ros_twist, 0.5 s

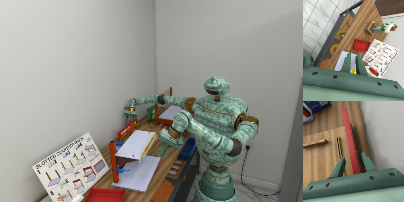R 402 -715 108, 45 27 -85, 52 -85 0, 50. L 666 150 333, 46 -25 -85, 67 -53 51, 15. Base. Camera 1175 854 900, -52 -79 -31, -83 56 -3

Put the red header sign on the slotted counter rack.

right_twist: {linear: {x: 0.010, y: 0.006, z: -0.042}, angular: {x: -0.01, y: -0.01, z: 0.00}}
right_gripper: {position: 0.050}
left_twist: {linear: {x: 0.000, y: 0.000, z: 0.000}, angular: {x: 0.00, y: 0.00, z: 0.00}}
left_gripper: {position: 0.015}
cmd_vel: {linear: {x: 0.000, y: 0.000}, angular: {z: 0.000}}
